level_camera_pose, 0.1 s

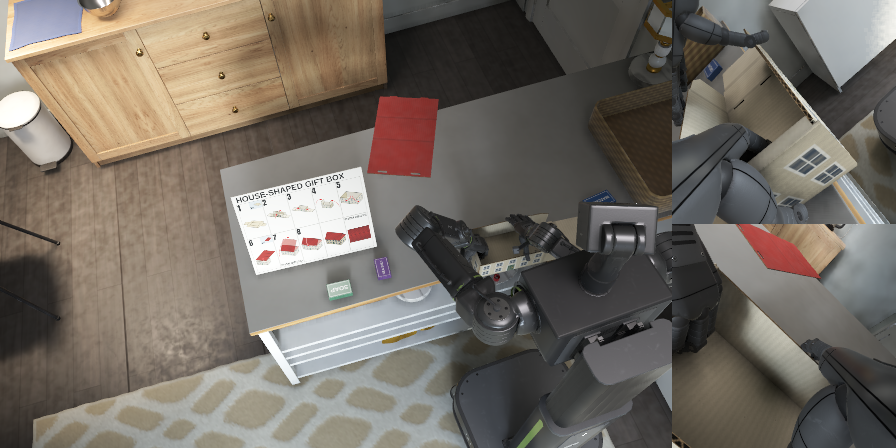R 383 1709 896, 0 100 -4, -22 4 97, 81, tips 14 -32 89, 23 120 82, 4 129 85, -15 122 81, -32 104 71. L 242 1753 868, -13 99 -3, -95 -14 -27, 24, tips 13 -22 103, 18 -57 105, 3 -60 105, -11 -60 102, -23 -57 91. Base. Camera 2518, -10 86 50, 99 12 0
R596927474500600496478504597081t500500500i500500500m500500500r500500500l500500500 L560938467487599497405486473024t500500500i500500500m500500500r500500500l500500500 B500500500

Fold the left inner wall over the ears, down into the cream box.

R596928474500600497477503597081t499501501i500497502m500500499 L561939467487599497405486473018t500496499i500504499m500502499r500501500
